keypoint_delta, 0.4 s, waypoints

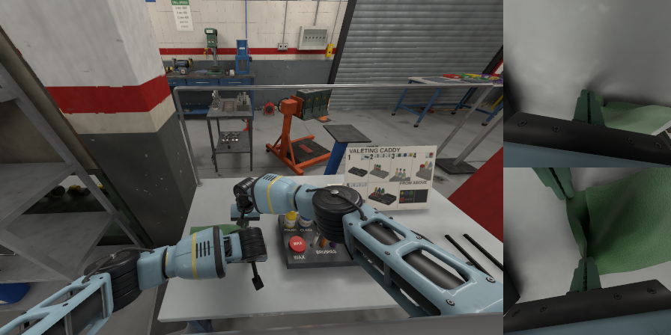R -30 635 394, -5 99 -13, -100 -6 -6, 3. L -17 634 275, -8 97 24, -100 -7 -7, 2. Base. Camera 1455, 0 62 79, 100 0 0

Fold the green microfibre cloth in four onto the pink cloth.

R496481500512500501503501500 L493481500502501500511501501 B500500500
